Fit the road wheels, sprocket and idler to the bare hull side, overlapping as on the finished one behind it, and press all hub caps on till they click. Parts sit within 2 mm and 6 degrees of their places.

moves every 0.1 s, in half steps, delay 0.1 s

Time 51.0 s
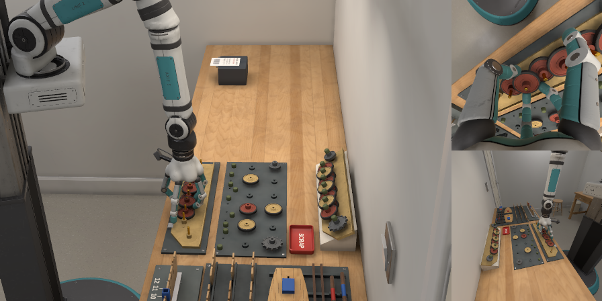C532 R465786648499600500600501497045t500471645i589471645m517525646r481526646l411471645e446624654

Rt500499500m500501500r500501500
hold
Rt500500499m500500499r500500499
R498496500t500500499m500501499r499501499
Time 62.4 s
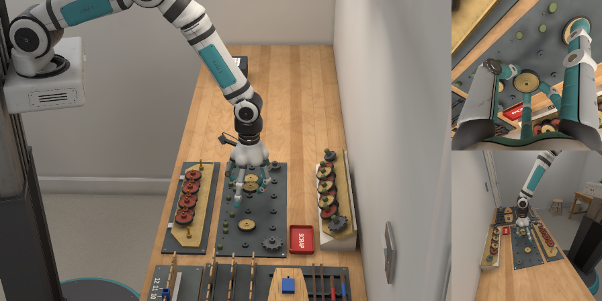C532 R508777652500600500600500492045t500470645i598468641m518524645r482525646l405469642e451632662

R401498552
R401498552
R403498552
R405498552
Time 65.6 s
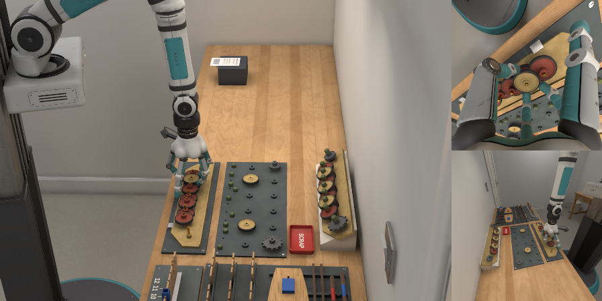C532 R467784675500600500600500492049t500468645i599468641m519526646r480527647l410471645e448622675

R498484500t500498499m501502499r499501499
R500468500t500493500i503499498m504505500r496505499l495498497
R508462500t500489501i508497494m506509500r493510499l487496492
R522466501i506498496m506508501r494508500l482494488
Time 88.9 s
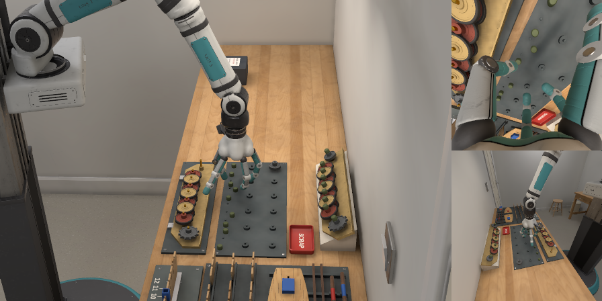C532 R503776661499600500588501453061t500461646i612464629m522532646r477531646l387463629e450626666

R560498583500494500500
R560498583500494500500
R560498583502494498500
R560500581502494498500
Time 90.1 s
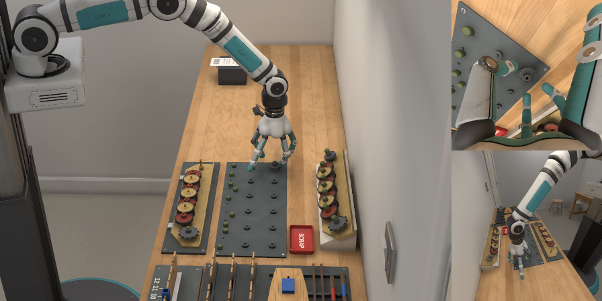C532 R530784699500600500592500462061t500461646i612464629m522532646r477531646l387463629e457650689

hold
hold
R500498496
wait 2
R498498498
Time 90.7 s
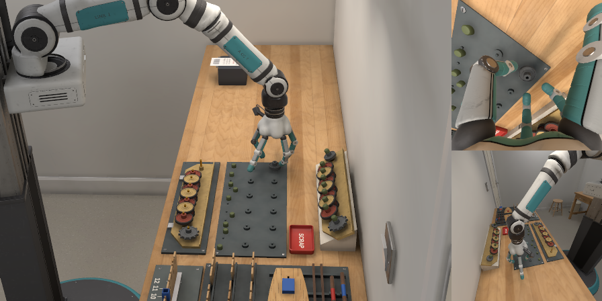C532 R531783699500600500592500462061t500461646i612464629m522532646r477531646l387463629e457650688

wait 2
R498520498t500503500m499498500r502498500
R500538498t500507500m497495500r504495500
R498536498t500510500m495492500r506492500
R500518498t500511500m494491500r506491500
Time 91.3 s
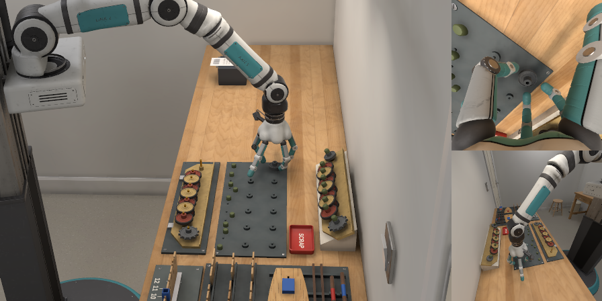C532 R531788699499600500592501462056t500464646i612464629m522530646r479529646l387463629e458654689

R498506498t500505500m493491500r506492500
Rt500505500m497496500r503496500
R498498500t500504500m497496500r502497500
Rt500503499m499498499r501498499l501500501
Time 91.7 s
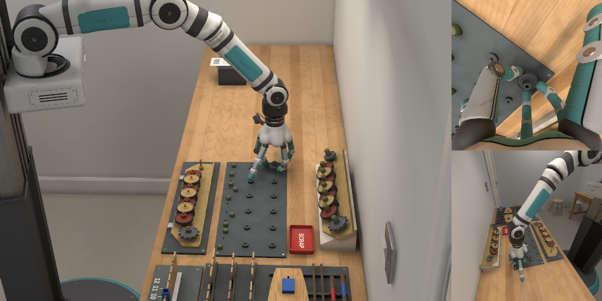C532 R531791699500600500592500462035t500474647i612464629m515521647r485521647l387463629e458657688

Rt500510494i496501503m494492495r506492495l503501503
R498496498t500517490i494502505m491487492r510486491l506502505
R498484498i494502505l507502506
R494466498t500518490i494502505m490486491r511485491l506502505
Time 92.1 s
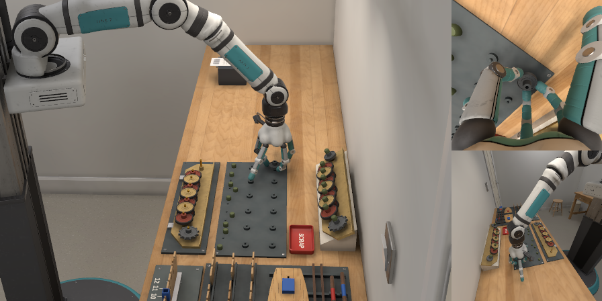C532 R531790699500600500592500462032t500477645i608465633m514520646r486520646l391464633e458657689

R478444499t500520489i494502505m489484490r512484490l506502505
R454434497t500521488i494502504l506502505
R424446498i494502504m489484490l506502504
R400470496i493502504
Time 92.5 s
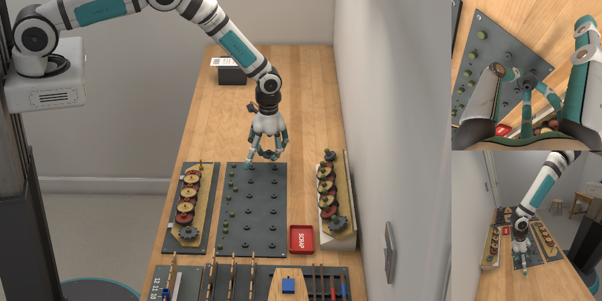C532 R524779699500600500592500462031t500477645i602467638m514520645r486519645l398467638e456644689

R388490497i493502504l502501501
R386496497i494502504l504502502
R384498497i495502503l505502503
R384498497i495502503l505502503
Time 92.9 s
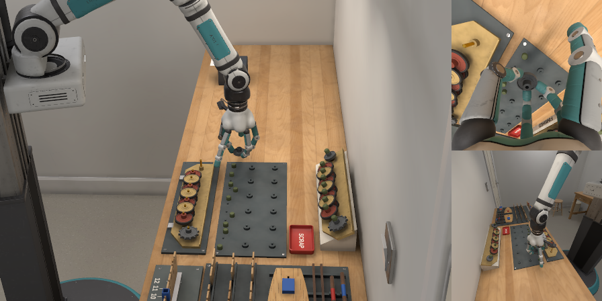C532 R500777698500600500592500462031t500477645i594469642m514519645r486519645l403469641e450627689

R388500495i495501502l505502503
R398500494
R424508496
R452516499
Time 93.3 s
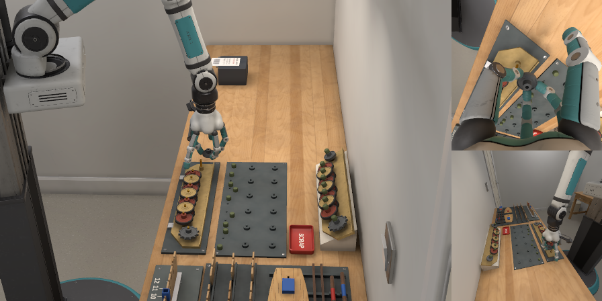C532 R478777697500600500592500462031t500477645i589471645m514519645r486519645l408470644e445619691

R476512499
R492504498
hold
R498498498
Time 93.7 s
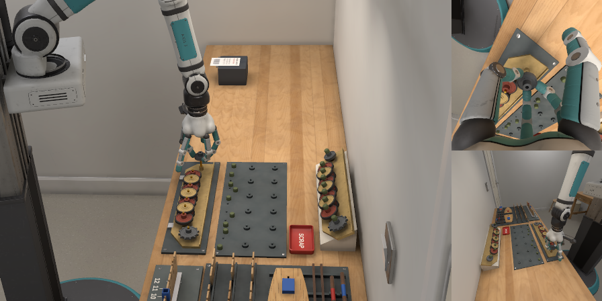C532 R473779698500600500592500462031t500477645i589471645m514519645r486519645l409471645e445619691

hold
R498500496502500504500
R498504496504500506500
R500506496504500504500
R500508498
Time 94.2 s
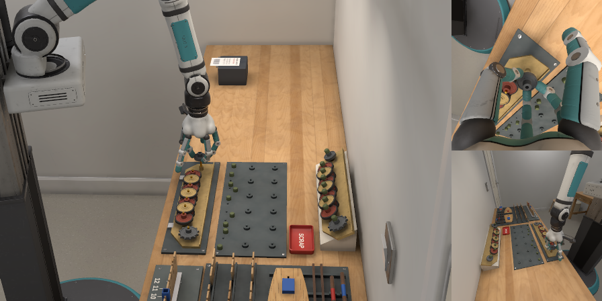C532 R473780697497600501592503462031t500477645i589471645m514519645r486519645l409471645e445620691

R498510498
R496510498
R496510498
R496510498
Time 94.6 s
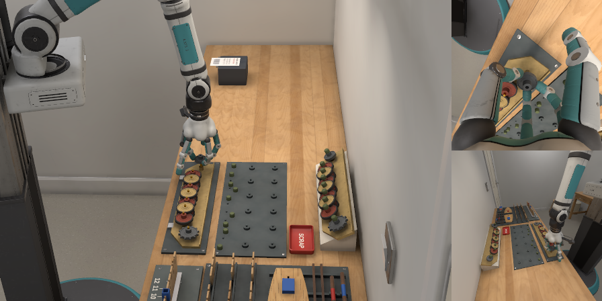C532 R473782697497600502592504462031t500477645i589471645m514520645r487519645l409471645e447622690

R498510498
R498512498
R496512498
R498510498
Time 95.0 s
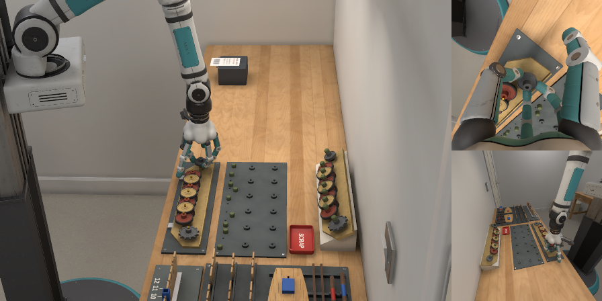C532 R473785697497600502592504462031t500477645i589471645m514520645r487520646l409471645e448624691

R498508498
hold
R496502498
hold
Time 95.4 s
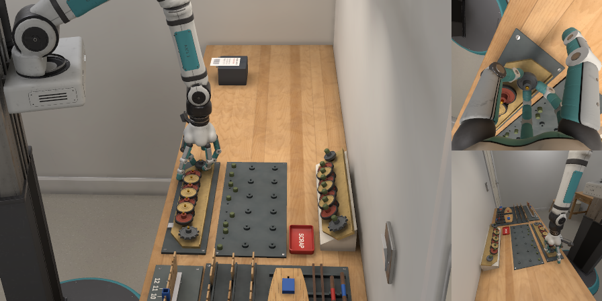C532 R473787697497600502592504462031t500477645i589471645m514520645r487520645l409471645e449626691

Rt500519489r510484490l501500500
Rt500515492m491488493r508487493
Rt500505498m497496498r503496498l499500500
R498500498t500499500m501500500r500501500l499500500
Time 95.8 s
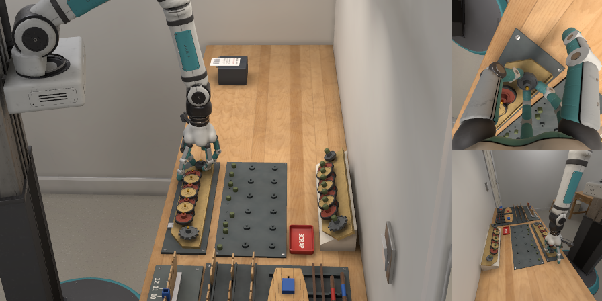C532 R473787697497600502592504462031t500477645i589471645m514520645r486519646l410471645e449626691

hold
Rm500500499
Rt500499500m500500499r499500500
R498496498t500497500i502500499m501502500r498502500l499500499
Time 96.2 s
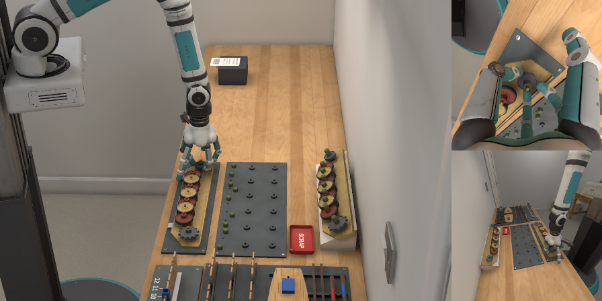C532 R473787697497600502592504462035t500475646i589471645m516521646r486521646l408471645e449626691

R498482498t500496500m502503500r497503500
R500468500m502503500
R510454502500496498500i505498498m501502500l495498498
R526448505500492498500t500498500i513496493r499501500l488496493
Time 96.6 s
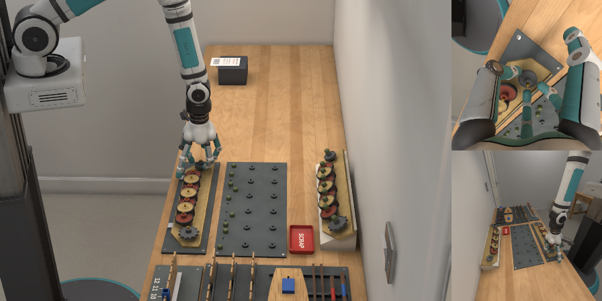C532 R473784697497600502592504462042t500472646i590471644m517524646r483524646l408471644e447623691

R550464511500484498500t500498501i516495491m501501501l488495492
R574490516498478498500i515495490r499501501l492497494
R586518520498476498500i510497492l495498496
R582538520498476498500t500499500i506498494l491497492
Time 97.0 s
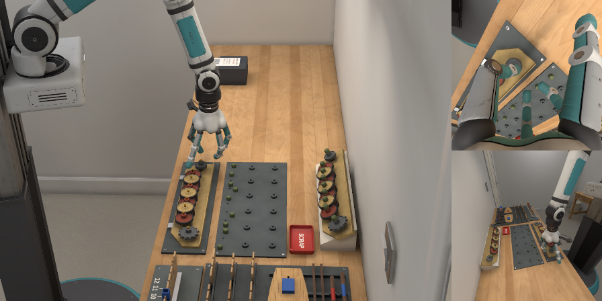C532 R484777700498600501596502472045t500469646i606466635m518525646r483525646l397466637e446621691

R560542515500480498500
R538534507500488496500i502499498
R518520502500494496500i502499498
R504508500l496499496
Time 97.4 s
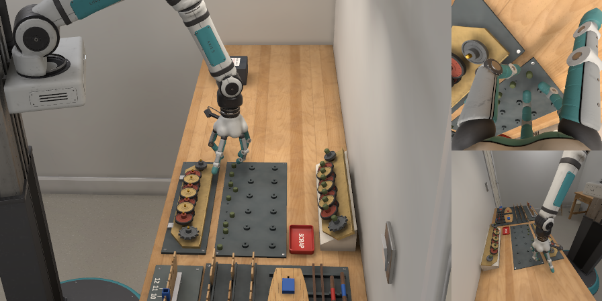C532 R497784703499600500599501485047t500469646i608465634m518525647r482526647l391465633e451632693

R498502498
hold
Rl497499498
hold
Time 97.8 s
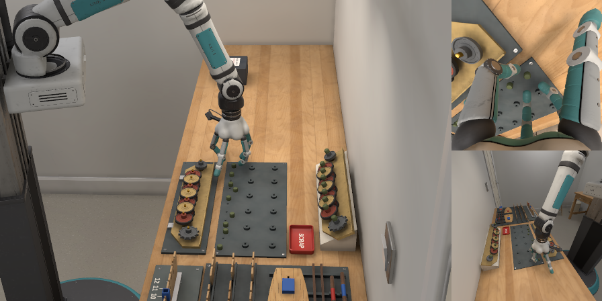C532 R499787703500600500599500487047t500468646i608465634m518525647r482526647l390464632e452634694

Rt500501500i505498495m499499500r501498500
Rt500505500m497496500r503495500
R500500498
R500504498t500505500m497496500r503495499
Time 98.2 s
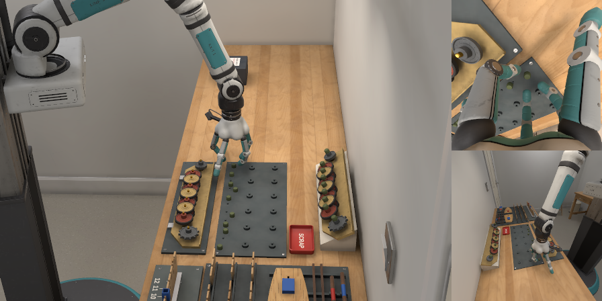C532 R499787703500600500599500487041t500471646i608464633m517523647r483523647l388464630e452634693

R498506498t500505500i504499496m497496500r504495499
R498506498t500505500m497496500r503495500
R500506500t500505500m497496500r503496500
R500506500t500505500m497496500r503496500
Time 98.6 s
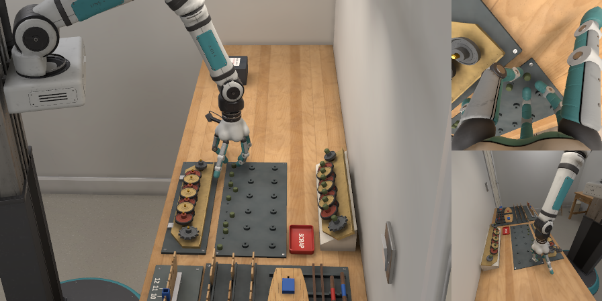C532 R499788703500600500599500487029t500477646i609464633m514519647r487518647l388464629e452635694

R498508498t500505500m497496500r503496500
R498510498t500505500m497496500r503496500
R498510498t500505500m497495500r503496500
R498508498t500505500m497495500r503495500
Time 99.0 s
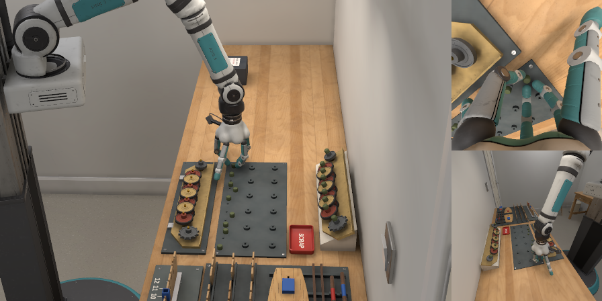C532 R499791704500600500599500487018t500483647i609464633m511515647r490513647l388464629e453637694

Rt500505500m496495500r503495500
R498500498t500503500m496495500r502497500
Rt500503498m498498498r502498498
Rt500507496i502500498m496496496r504495496l503501503
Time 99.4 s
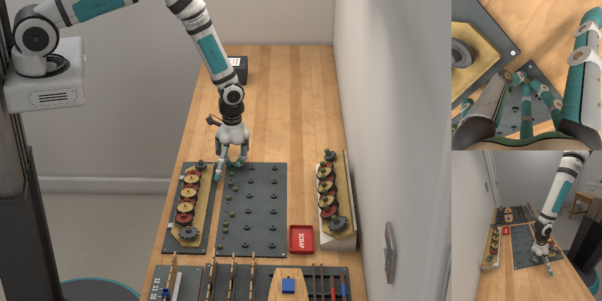C532 R499791704500600500599500487011t500486648i609464633m508511648r492510648l388464629e453638694

Rt500510494i498501501m495493494r506493494l506502505
Rt500510494i496502504
Ri495501504l506502505
R498496498t500508495i497501502r504494496l506502505
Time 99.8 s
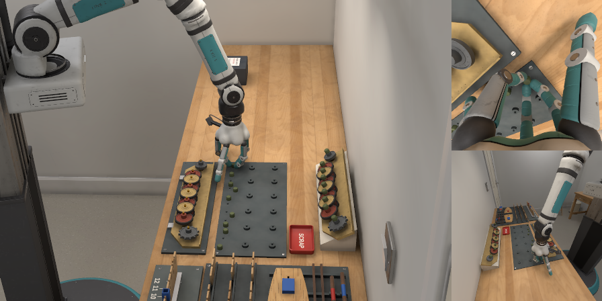C532 R499791704500600500599500487010t500487646i604466637m508511647r493510646l393465634e453638694

R498484498t500506497i497501502m496495497r504495497l506502504
R498466498t500505497m497496497r503496497l506502504
R486440494i497501502r502496498l506502504
R468426491t500504498m498497498r502497498l506502504
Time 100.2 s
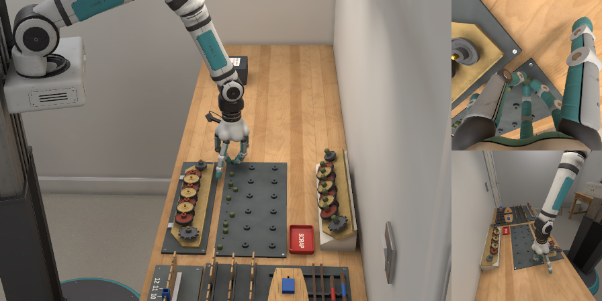C532 R498787704500600500599500487010t500486646i601467639m508511647r492510646l400468639e452635694

R444438485i499500501
R424464480l502500501
R415484478t500504498i502499498l499499499
R418496480i505499496r502498499l497499498
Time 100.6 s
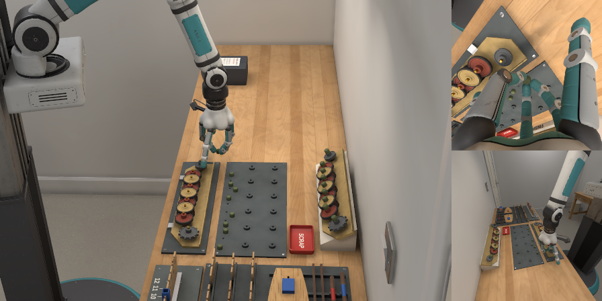C532 R485776700501600500599500487011t500486647i600467640m508511646r492510646l404469642e446621692

R436508483m498498499
R460516489i506498495r501498499l497499498
R482512494500500502500
hold
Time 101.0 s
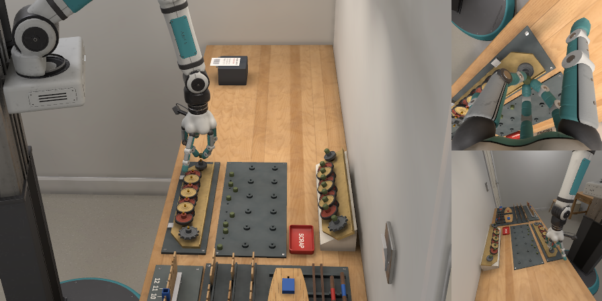C532 R474778698500600500599500487011t500486647i600468640m509511647r492510647l401468640e444618691

R498498498500500500500i506498496m499497498l498500499
hold
hold
hold
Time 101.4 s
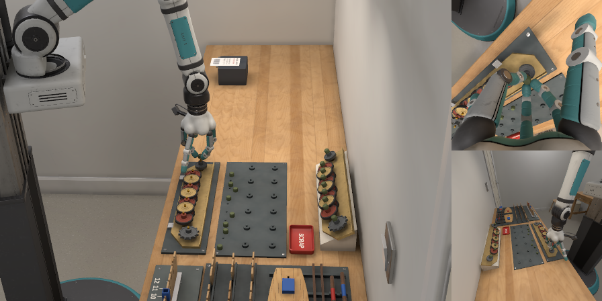C532 R473778698500600500599500487011t500486647i604466637m509511646r492510647l399468639e444618691

R498502496
R498506494
R498508494
R500508498
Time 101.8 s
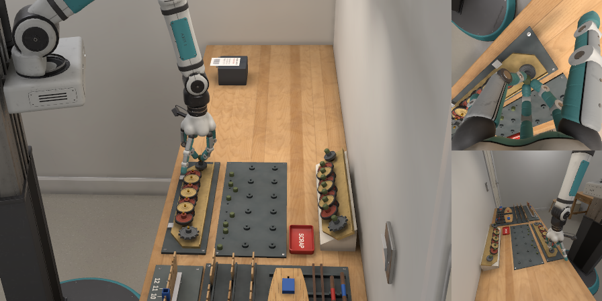C532 R473779697500600500599500487011t500486647i606466635m509511646r492510647l399468639e445619691

R500508498
R498504498
hold
hold
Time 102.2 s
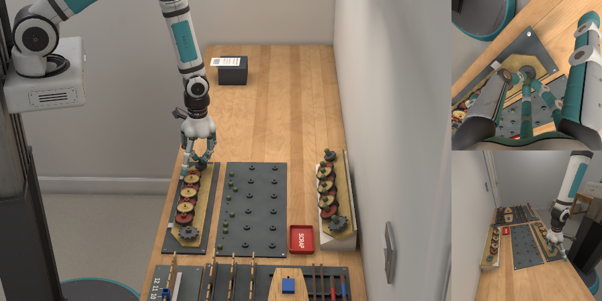C532 R473781697500600500599500487011t500486647i606466635m509511646r492510647l399468639e446620691

Rt500503498i499500500m498498499
R498500498t500501500m499499500r501499500
Rt500499500i501500500m501500500r499500500
Rr499500500
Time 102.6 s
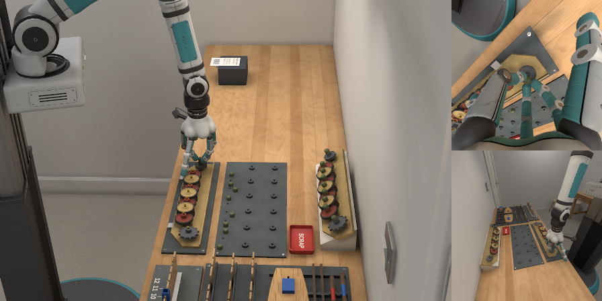C532 R473781697500600500599500487012t500486647i605466636m509512647r492511647l399468639e446620691

Rt500499500i501500500m501501500r499501500
R498496498t500499500
R498486498t500497500m501502500r498502500
R500476498t500494500i501500499m503505500r496506500l497499498
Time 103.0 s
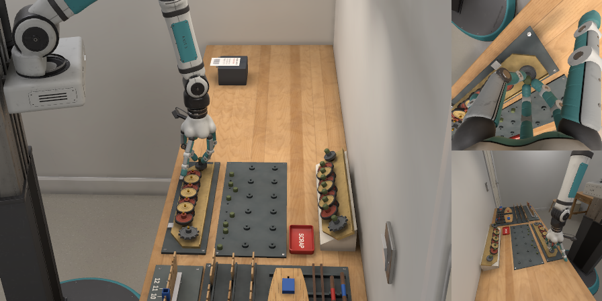C532 R473781697500600500599500487014t500485647i607466635m510512647r491511647l399468639e446620691

R512476496t500492500i504499497m504508500r495508500l493497495
R526486491500498500500m503506500l491497493
R548494485500496500500t500496500l492497494
R568502480500496500500i504498497l495498495
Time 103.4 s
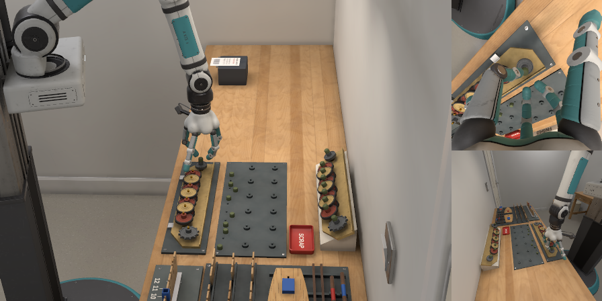C532 R477777696500600500599500488030t500477647i608465634m514519647r487518647l392465633e444618690

R578520478500496500500i504498496l497499497
R576538478500494500500i504498496l498499498
R556542483i503499497
R534536489
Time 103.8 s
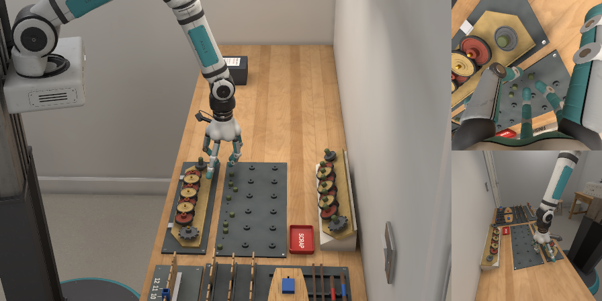C532 R494782692499600500600501492032t500476647i612463630m514519647r486520647l390464632e450626687

R516520494
R504508496
hold
hold
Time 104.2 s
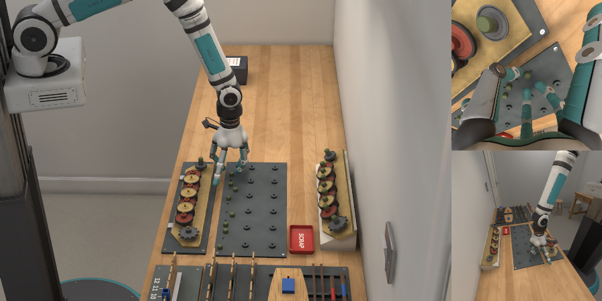C532 R497787691499600500600501492032t500476647i612463629m514519647r486520647l387463629e453632686

hold
R498510500t500504500m498497500r503496500
R498522502t500505500m497496500r504495500
R498522500t500505500m497496500
R500512500t500505500m497495500r504495499
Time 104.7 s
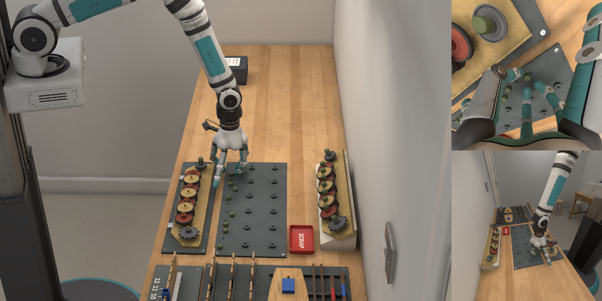C532 R497789691499600500600501492027t500478647i613463629m513518647r488517647l387463629e453634686

R498506498t500505500m497495500r504495499
R498504498t500505500m496495500r503495500
R498502498t500505500m496495500r503496500
Rt500505500m496495500r503495500
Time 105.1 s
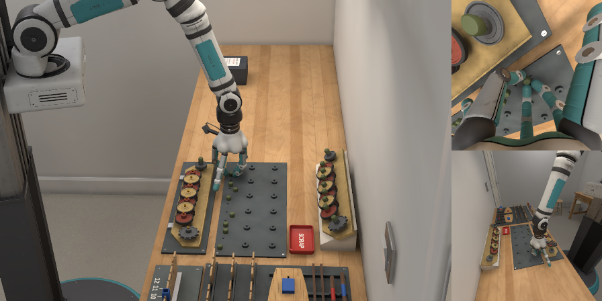C532 R497791691500600500600500492014t500484647i613463629m510512647r492512647l387463629e454636686

Rt500502499m498498499r502498499
Rt500506496i498501502m497496496r503495496l501501501
Rt500510493i494502505m495494494r505493494l505502504
Rt500511493m494493494r506493494l508503507
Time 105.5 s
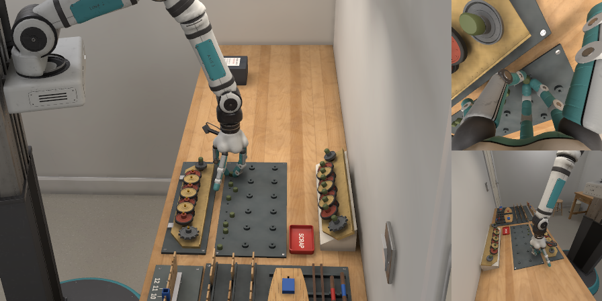C532 R497791691500600500600500492011t500485647i612463629m508510647r493510647l387463629e454636686

R498498498t500509495i494502505m495494496r505494496l508502506
R498484498t500507497i494502505m496495497r504495497l505501504
R494466498t500505497i494502505m497496497r503495497
R480440494i494502504m497496498r503496498
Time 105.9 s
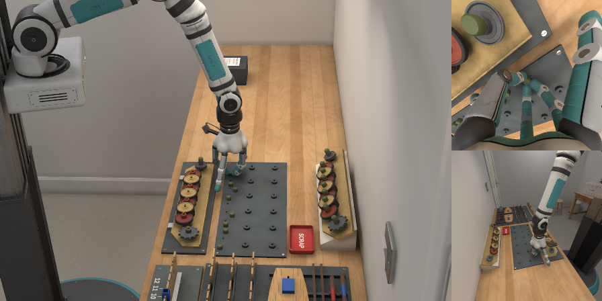C532 R497790691500600500600500492010t500486646i605466635m508511646r493510647l400467640e454636686

R462426489t500505498i494502504m497497498r502496498l498500499
R434438480t500504498i495502503l498500498
R411462474i496501502l497499498
R403484474i499500501m498497498r502497498
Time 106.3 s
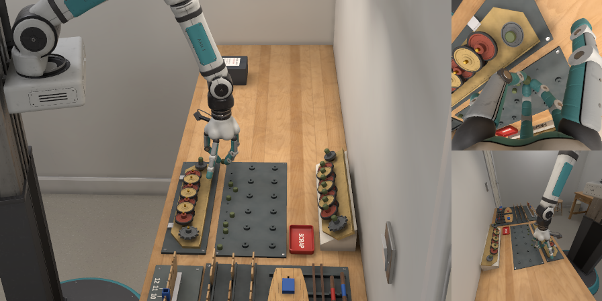C532 R489777689500600500600500492011t500486647i598468640m508511647r492510647l399467639e447622685

R409496476i501500499l495498496
R430508480i502499499
R454516485t500504498i502499498
R478512493i502499499
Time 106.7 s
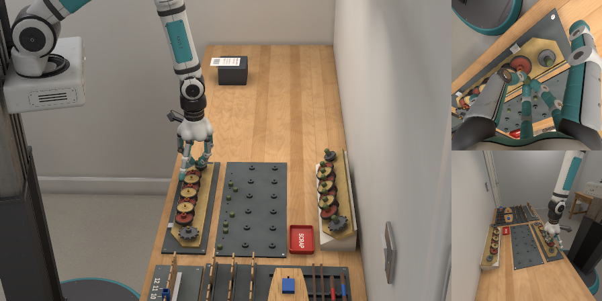C532 R470776684500600500600500492011t500486647i598468641m508511647r492510647l397466638e444615682

R492504498
Ri502500499l496499497
hold
Rm498498499
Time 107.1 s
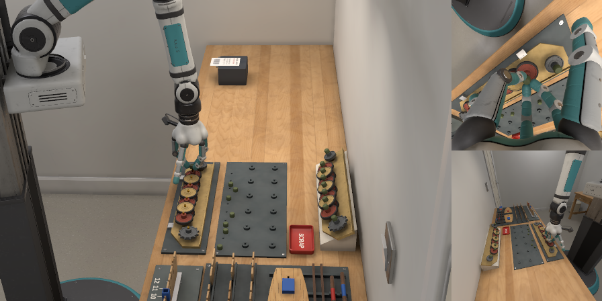C532 R468778683500600500600500492011t500486647i600467639m508511647r492510647l397466638e444616682

R500502498
R500504496
R500508496
R500510498
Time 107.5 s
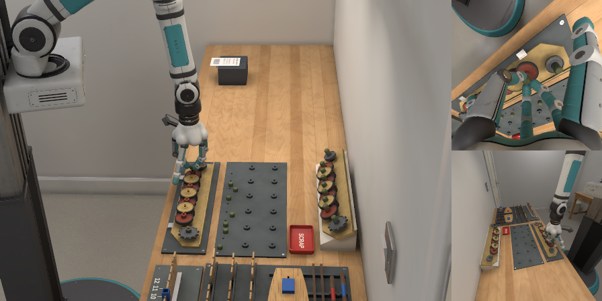C532 R468779683499600500600501492011t500486647i601467639m508511647r492510647l394465635e445617682

R500508500
hold
R498500498
hold
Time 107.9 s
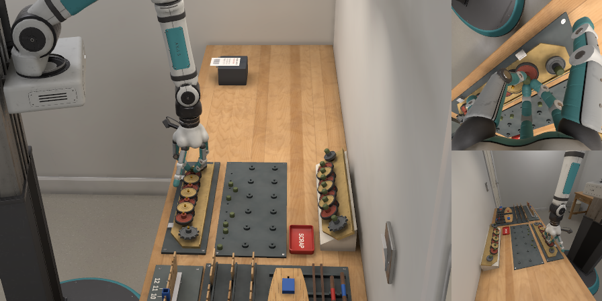C532 R468780683500600500600500492011t500486647i601467639m508511647r492510647l394465635e446618682

hold
Rt500502499m499498499r502498499
R498500500t500501500m500499500r500499500
Rt500499500m500501500r499500500
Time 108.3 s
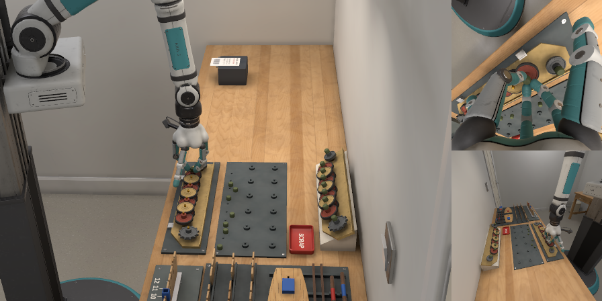C532 R468781683500600500600500492011t500486647i601467639m508511647r492511647l394465635e446619681

R498500498m500501500r499501500
Rt500499500m501501500
R498496498t500499500m501501500r499501500
R498486498t500496500m503504500r498503500
